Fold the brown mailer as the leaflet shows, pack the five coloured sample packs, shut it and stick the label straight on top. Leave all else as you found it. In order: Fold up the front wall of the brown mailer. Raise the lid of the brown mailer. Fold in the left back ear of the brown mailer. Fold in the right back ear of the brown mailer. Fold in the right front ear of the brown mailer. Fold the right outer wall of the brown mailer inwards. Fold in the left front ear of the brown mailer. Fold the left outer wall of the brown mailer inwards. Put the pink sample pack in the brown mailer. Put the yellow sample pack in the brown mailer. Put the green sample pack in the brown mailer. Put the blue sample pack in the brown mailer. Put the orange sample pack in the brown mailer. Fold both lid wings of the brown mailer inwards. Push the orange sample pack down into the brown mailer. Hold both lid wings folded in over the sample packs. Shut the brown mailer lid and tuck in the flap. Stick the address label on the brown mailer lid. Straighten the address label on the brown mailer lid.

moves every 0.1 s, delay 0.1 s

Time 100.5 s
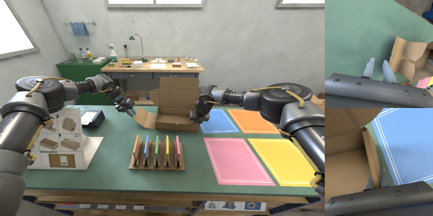C538 R559638383504594533600499491009e593549317 L453627390543590509590458491032e402548327 E506538

R500512501 L525475502507497499527
L529480502507497500500
L536482501506497500500
L542484501505497500500
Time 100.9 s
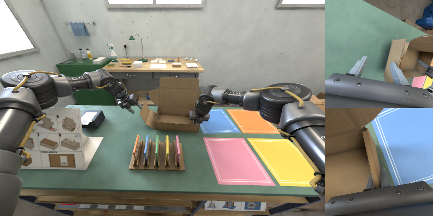C538 R559638383504594533600499491009e593549318 L462618391543588519590458491066e400543325 E506538

L546487500505498499500
L547491500505498499500
L542497501505497500500
L537501502506497501497
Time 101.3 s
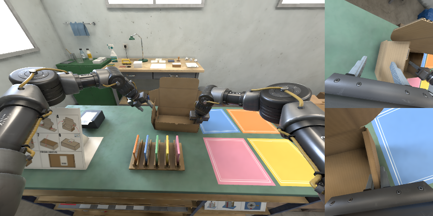C538 R559638383504594533600499491009e593549318 L479613390543586527590457491066e406541327 E506538

L531507503
L527511503502499501494e523503507
L525516504
L522520504500500500495
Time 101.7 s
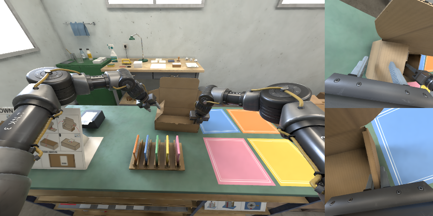C538 R559638383504594533600499491009e593549318 L490615391541585532591459492060e414542330 E506538

L517524504500500502500
L511524504500500504500
L506522504501500510500
L503519504501500515495
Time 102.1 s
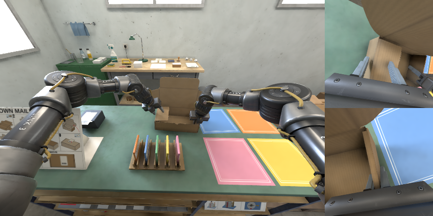C538 R559638383504594533600499491009e593549318 L496623391538587532592462491055e422546332 E506538

L501518504502500519500
L499519503502500520496
L498520502502500521500
L497521502502500519493
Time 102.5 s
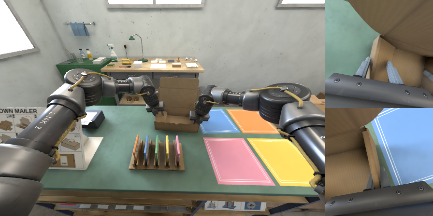C538 R559638383504594533600499491009e593549318 L496629392518592534598485490046e435545334 E506538

L496520502501500513500
L495520502500500506495
L493519502
L494518502
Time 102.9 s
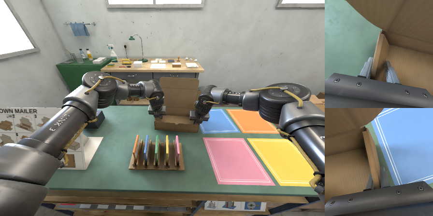C538 R559638383504594533600499491009e592549318 L495635392504594535600499490034e447547334 E506538

L496513502
L497508502500499501500
L496503502
L496500502500500501485
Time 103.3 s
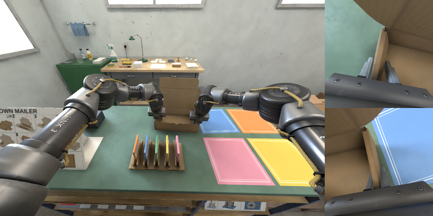C538 R558638383504594533600499491009e592549318 L494638392504594535600499491035e446549334 E506538

L495498503
L493497503501500501469
L494498503
L498498502
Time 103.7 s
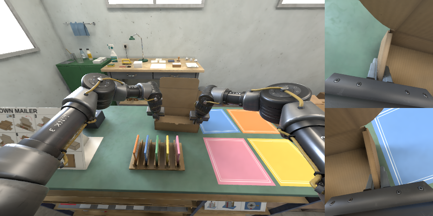C538 R559638383504594533600499491009e593549318 L492637392503594535600500491009e446548334 E506538

L498499503500500500500
L498499502
hold
hold
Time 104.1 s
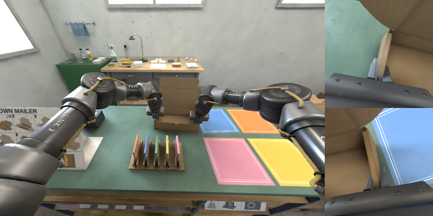C538 R558638383503594533600499492009e593549318 L492637392503594535600500491009e445548334 E506538

hold
L499503503502500499508
L499506503504500499500
L499509503504500500500
L499512503503500501508
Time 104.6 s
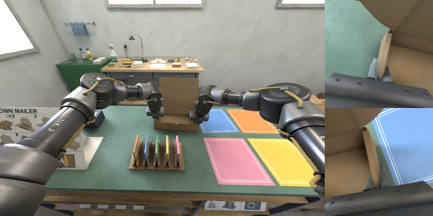C538 R558638383504594533600499492009e593549318 L492637392503593537600500491009e445548334 E506538

L499515503502500503500
L499518503502501503508
L498521503502500503500
L498523504502500504500
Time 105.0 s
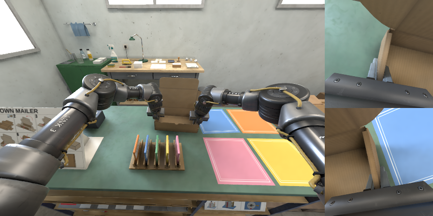C538 R559638384504594533600499491009e592550319 L492638393502593537600502491010e446549335 E506538

L498523504503500507500
L498523504504500509508
L499522505
L499522505504499506508
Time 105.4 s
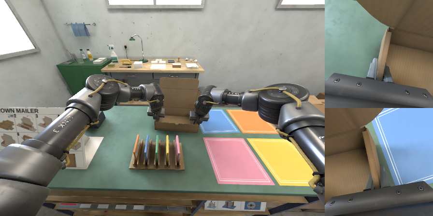C538 R559638384504594533600499491009e592550319 L492638393499593536599505489011e448550335 E506538

L499522504504498505500
L499522505504498504508
L500520505504498503500
L500518505504498501500e502507500
L500517505504498499500e499506501
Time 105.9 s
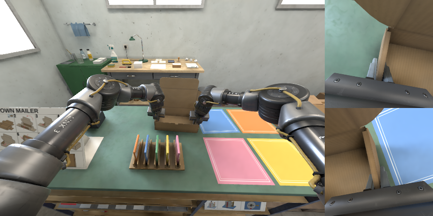C538 R559638384504594533600499491009e592550319 L492638393499593536599506488012e449550335 E506538

L500515505504498498500
L500514505504498498500
L499512505504499497500
L499512505504499498508
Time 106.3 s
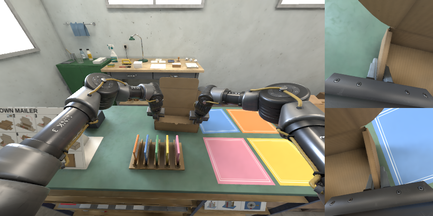C538 R558638383504594533600499491009e592549318 L491638393501594535599503490011e448549334 E506538

hold
hold
hold
hold
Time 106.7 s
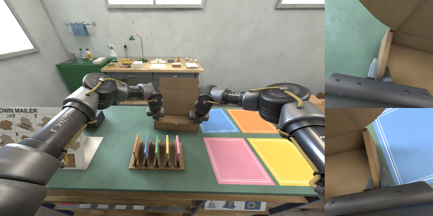C538 R558638383504594533600499491009e592549318 L492638393502594535600501491010e446549334 E506538

R499506500 L498507502504501500490
R496502497 L495502498
R488501491 L488501492
R480501486 L480501486
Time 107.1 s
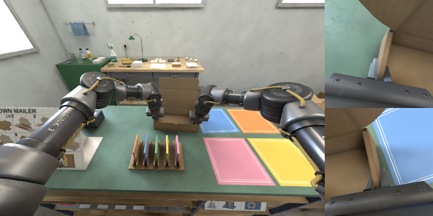C538 R557638381504594534600499491009e593549317 L490638391503593536600501491009e444547333 E506538

R475501482 L475502482
R474502482 L474502482
R475502482 L475503482
R477503483 L477503483
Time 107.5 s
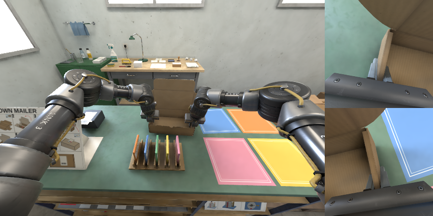C538 R549637375504593536600499491009e591548317 L482637385503593538600501491009e434545333 E506538

R482504487 L482505487
R488506492 L488506492
R494506497 L494507497
R498506499
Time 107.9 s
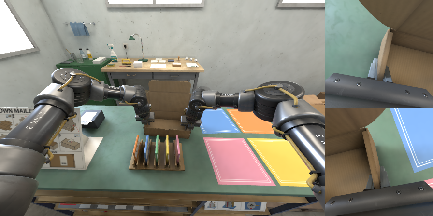C538 R543638371504594535600499491009e588548319 L476638380503593537600501491009e426544333 E506538

L499506500
hold
hold
R500503501
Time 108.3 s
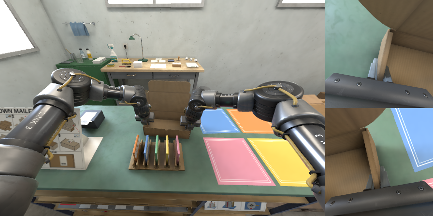C538 R543638371504594534600499491009e587548319 L476638380503593536600501491009e425544333 E506538

R501501501501499499515 L499504501
R502501501
hold
R501501501
R501498501501500499540
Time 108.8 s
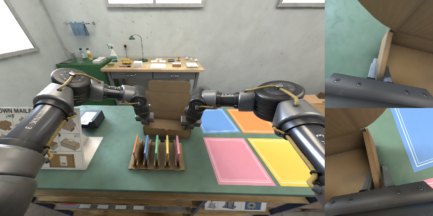C538 R543637371504594534600499491024e588548318 L476638380503593537600501491009e425544332 E506538

R500482496501500499540e501484498 L499505501502500501500
R499462489501500500540e505470495
R497448483501500500540e507460492
R497448479500498500540
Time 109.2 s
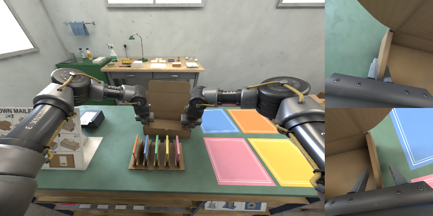C538 R543631369505593535600498491067e588543317 L476638380502593536600501491009e425544332 E506538

R496457479499489500529
R495468480499478500500
R495475480499471500500
R495478479499469500500
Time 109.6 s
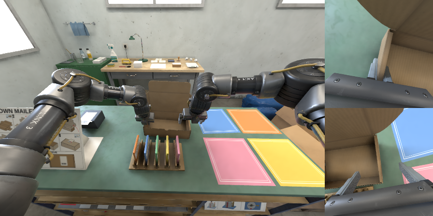C538 R542614361500593536600498504110e594531313 L476638380502593536600501491009e426544333 E506538

R493479477499469500500
R492480477499469500500
R491483476499469500500
R490485476499469500500e516490488
